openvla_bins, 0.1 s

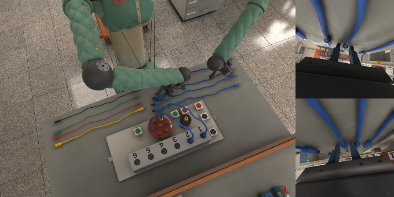R 65 -14 1194, -62 55 56, 36 83 -42, 31. L 521 -184 1244, 70 5 71, -36 -83 42, 27. Base. Camera 1952, -6 -43 -90

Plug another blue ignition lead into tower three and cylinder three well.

128 128 128 128 128 128 1 128 128 128 128 128 128 0 128 128 128
